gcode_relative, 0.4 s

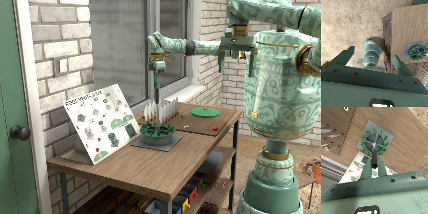R 553 -219 293, 0 -1 -100, -4 100 -1, 16. L 422 260 433, 0 0 -100, 43 -90 0, 110. Base. Camera 1010 1202 621, -30 -91 -28, -95 32 0

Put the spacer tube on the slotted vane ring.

T1 G91 G1 X0.0 Y-0.8 Z-7.3 A0.0 B0.0 C0.0 S0.0
